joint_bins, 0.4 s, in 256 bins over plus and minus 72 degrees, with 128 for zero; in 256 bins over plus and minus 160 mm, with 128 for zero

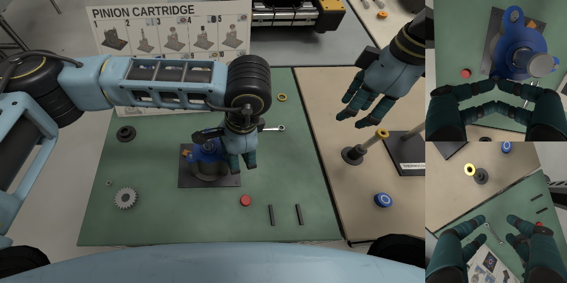R joints 93 78 -76 126 101 -103 -100, 371 -295 216, 1 1 -100, -86 51 0, 34, tips 19 -25 131, 19 25 131, -19 25 131, -19 -25 131. L joints 82 8 -88 106 -97 93 111, 332 -60 105, 0 0 -100, 97 23 0, 3, tips 19 10 109, 19 -10 109, -19 -5 108, -19 5 108. Torso joints 663. Base. Camera 119 -4 545, 49 -1 -87, -3 -100 0

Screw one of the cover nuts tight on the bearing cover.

128 128 128 128 128 128 128 76 128 128 128 128 128 128 128 128 128 128 128 128 131 129 125 134 130 126 51 0 128 127 127 128 130 125 128 129 126 128 127 127 128 128 128 128
